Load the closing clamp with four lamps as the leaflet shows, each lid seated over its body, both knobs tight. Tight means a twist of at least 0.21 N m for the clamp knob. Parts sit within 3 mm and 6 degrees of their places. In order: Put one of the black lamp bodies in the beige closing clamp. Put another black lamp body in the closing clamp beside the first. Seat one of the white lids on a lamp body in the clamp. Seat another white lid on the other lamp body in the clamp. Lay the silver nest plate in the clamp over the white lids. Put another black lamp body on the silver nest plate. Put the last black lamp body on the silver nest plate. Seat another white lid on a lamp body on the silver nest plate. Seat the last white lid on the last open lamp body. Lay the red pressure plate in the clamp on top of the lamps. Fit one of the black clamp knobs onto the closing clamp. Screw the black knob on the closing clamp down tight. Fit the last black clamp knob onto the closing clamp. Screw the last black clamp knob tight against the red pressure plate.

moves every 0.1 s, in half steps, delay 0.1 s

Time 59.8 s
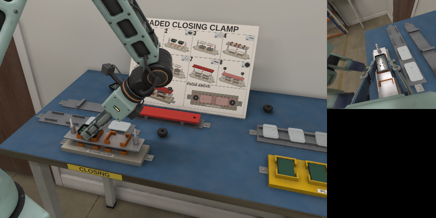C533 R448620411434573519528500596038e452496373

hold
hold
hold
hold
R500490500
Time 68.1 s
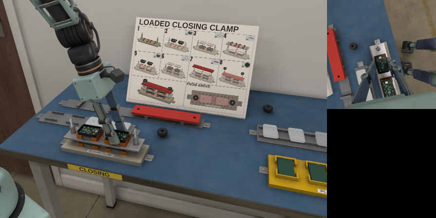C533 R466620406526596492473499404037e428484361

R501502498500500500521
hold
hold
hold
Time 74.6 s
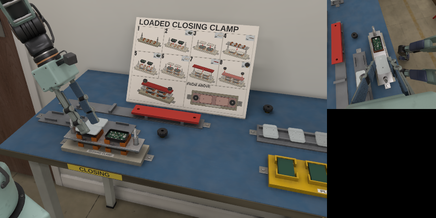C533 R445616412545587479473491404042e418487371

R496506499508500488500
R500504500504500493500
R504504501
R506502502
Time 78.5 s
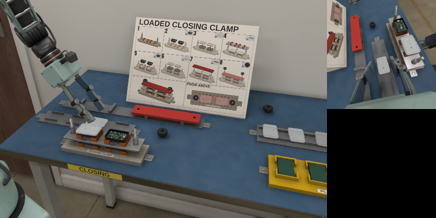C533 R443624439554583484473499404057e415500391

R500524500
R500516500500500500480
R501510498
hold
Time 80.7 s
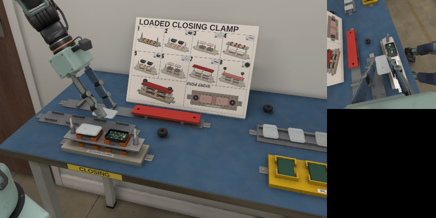C533 R457610421547586481473494404042e421488373

R544506440494500507500
R534514453495500505500
R523516471
R512514487
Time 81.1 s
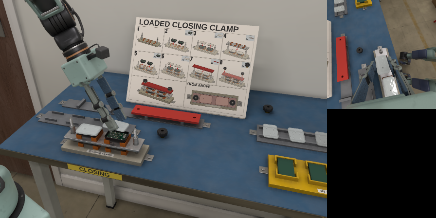C533 R466611408543588478474489404042e425485365

R504508495
hold
hold
hold
R499510502
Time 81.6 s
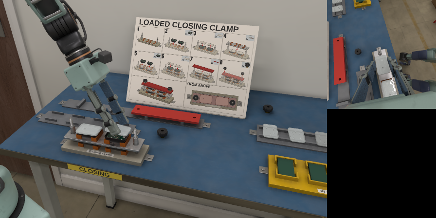C533 R467613407543587478474489404042e425486365

R498518501
R498516501
R498510499
R495504496
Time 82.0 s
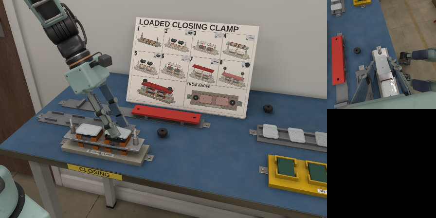C533 R466616408543587478474489404042e426486368

R491502495
R491502495504500493500
R493506496508500486500
R495508496511500484500
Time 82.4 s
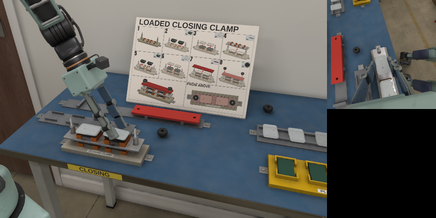C533 R465616407545587479473491404042e425486367

R496506499508500488500
R502504501504500493500
R504504501
R504502501
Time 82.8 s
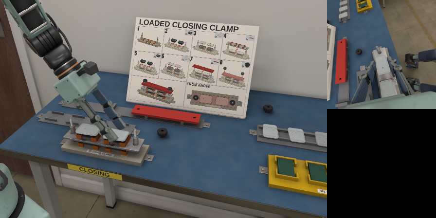C533 R464617406554583484473499404042e422486368

R504502501
hold
hold
R502502501500500500515
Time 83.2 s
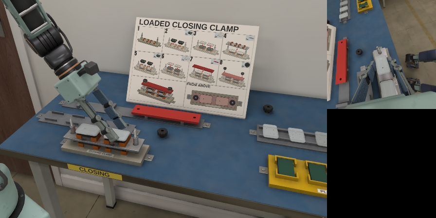C533 R465617407554583484473499404042e422486368

hold
hold
hold
hold
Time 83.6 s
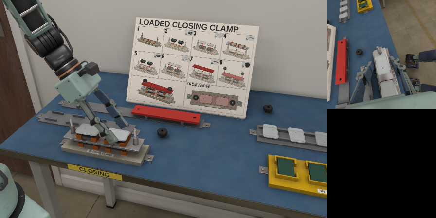C533 R465617407554583484473499404058e422487369

hold
R500488500
R501476502
R512466516
R528462535
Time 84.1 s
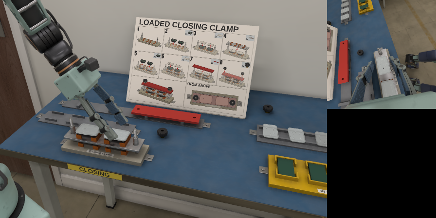C533 R465614407554583484473499404058e422486366

R545472556
R555486570
R559500579499500498500
R561510577
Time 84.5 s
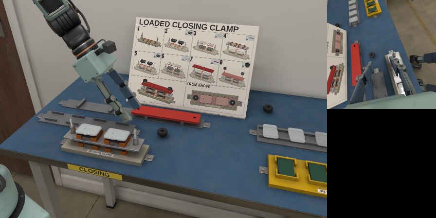C533 R475609420554583484473499404058e425487370

R561518577501500496500
R558522574
R555528571
R552534567
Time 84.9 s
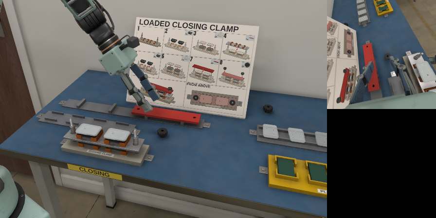C533 R488613437555582483472498404058e431496384

R541538553501498496500
R528538539
R514530523
R507522510
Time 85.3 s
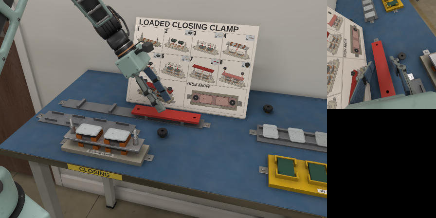C533 R496621448556581483472499404058e436506395

hold
hold
hold
hold
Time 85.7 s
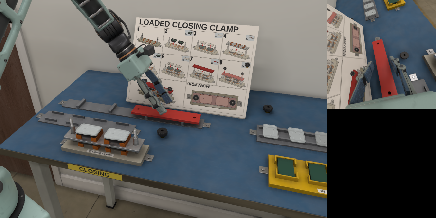C533 R497623448556581483473499404058e437508397

R500508500
R500518500
R500526500
R500530500
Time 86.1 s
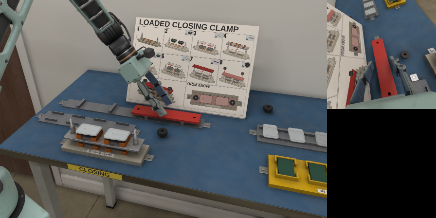C533 R497626448556581484473499404058e437509397

R500524500
R500516500500500500479
R500508500
R500504500
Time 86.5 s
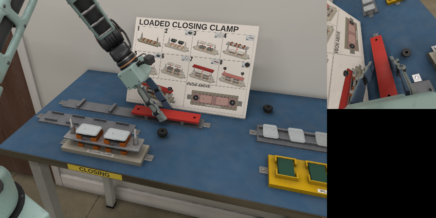C533 R497630448556581483473499404054e437512400

hold
hold
hold
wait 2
R500490500
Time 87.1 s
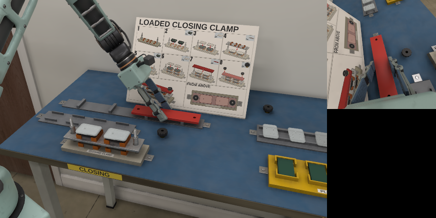C533 R497630448556581484473499404047e437512400

R499476498
R494456492
R483444485498502501500
R468438474493500502500
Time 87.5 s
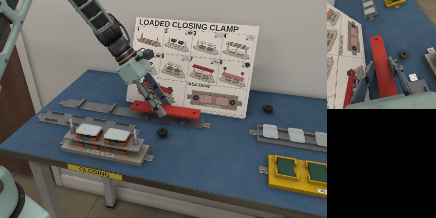C533 R496624447556581484473499404047e437509397

R453440462491500502500
R441446450491500502500
R437456445489500503500
R435468444487502503500
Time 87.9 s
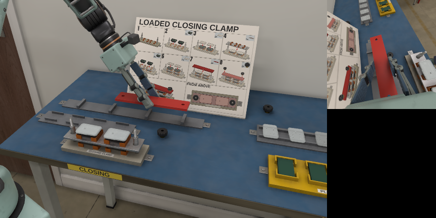C533 R485611438555581479474493404047e432499388

R431474441487502503500
R430480439487500503500
R428484438488500505500
R429494443488502505500
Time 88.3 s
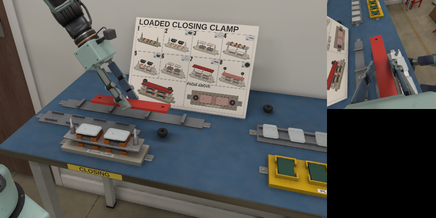C533 R470606425553580472474484405047e426492379

R435500444487502503500
R445508453489500503500
R456514463493502502500
R475518478495502503500
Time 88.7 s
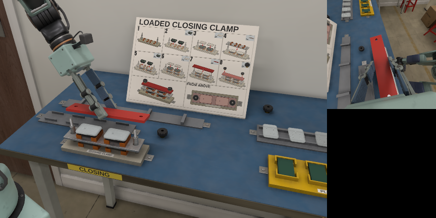C533 R457606414552579466474477406047e422489374

R488516490
R495510496
hold
R500500500
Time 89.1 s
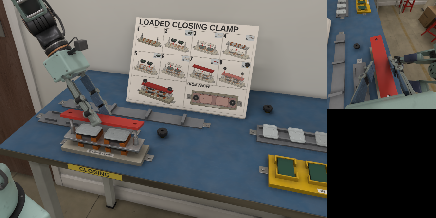C533 R454609411551579464474475407047e421490376

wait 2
R500506500
R500510500
R500510500
hold
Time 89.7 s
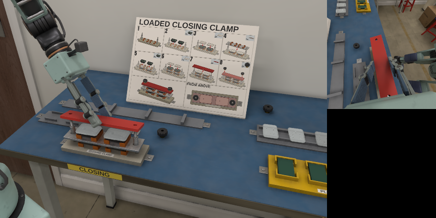C533 R454610411551579464474475407047e422490376

R501502498
R501502496
R499502496502500499500
R499500496507500498500
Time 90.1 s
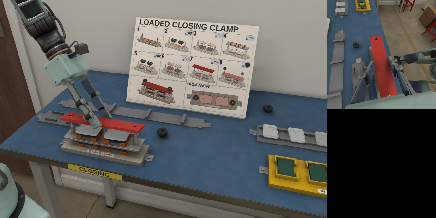C533 R454611411551579465474475407047e422491377

R497498495516498496500
R497500495522500494500
R497504497527500493500
R499506498525500492500
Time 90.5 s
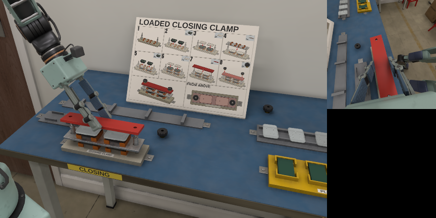C533 R454611410553580474473487405047e420488372

R499504498516500496500
R498500499504500499500
hold
hold
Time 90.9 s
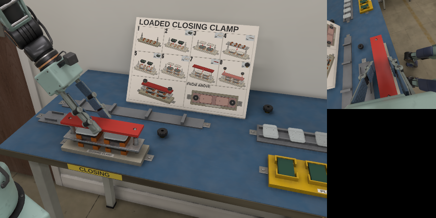C533 R454612409556581484473499404047e419486367

R500504500
R502510501
R502514501
R500516500
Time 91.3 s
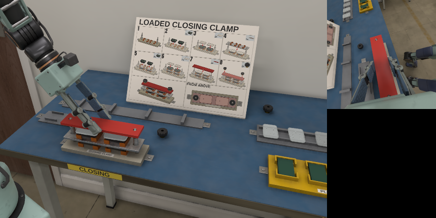C533 R454613410556581483473499404047e419486368

R500514500
R500512500
R500508500
R500504500
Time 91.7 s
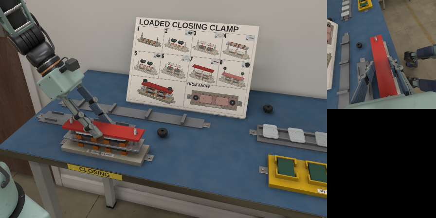C533 R454617410556581483473499404047e419487371

hold
hold
R498502499500500500511
hold
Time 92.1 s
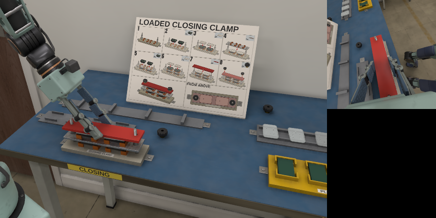C533 R454617410556581483473499404047e419488371

hold
hold
hold
hold
R501488502
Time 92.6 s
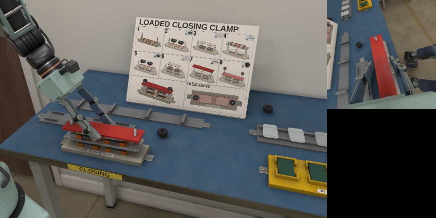C533 R454617409556581483473499404058e419488372

R505476504501502502500
R526468509503506511500
R553468519507512521494
R579474528512520530500
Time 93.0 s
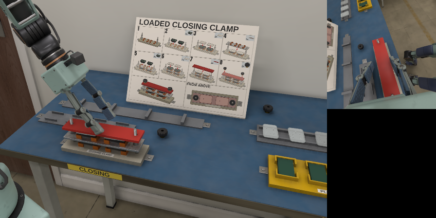C533 R458612411551584483470499405058e420486367

R596484535516524538500
R606498538518526540500
R610510539520526541500
R599530534521522535500
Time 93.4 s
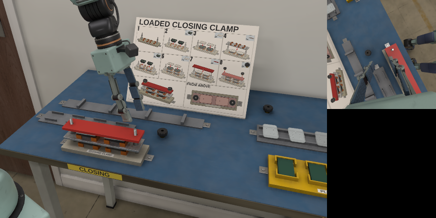C533 R479610419521597487452499412052e432486365

R584544528521520529500
R557552520515514519500
R532554511509508511500e544530523
R511542505
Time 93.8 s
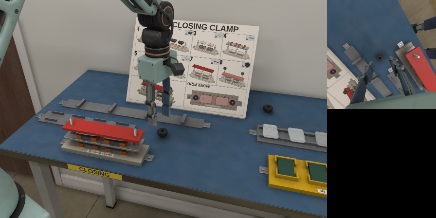C533 R495619425500600498441498419052e451494371

R503526503502500501500
hold
R498504499
hold
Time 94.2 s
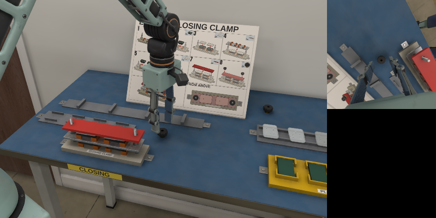C533 R496624425499600499440499420052e454497373

hold
R498506499
R498514501
R498524501
